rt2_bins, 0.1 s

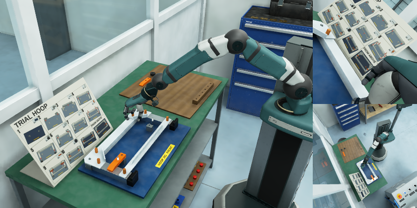R 480 -573 922, 5 -5 -100, 55 -83 7, 20, tips 15 22 124, 15 71 126, 7 44 74. Base. Camera 1271 229 1746, -64 -53 -55, -64 77 1

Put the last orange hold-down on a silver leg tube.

0 117 125 127 127 137 135 203 128 128 128 128 128 128 128 128 128 128 128 128
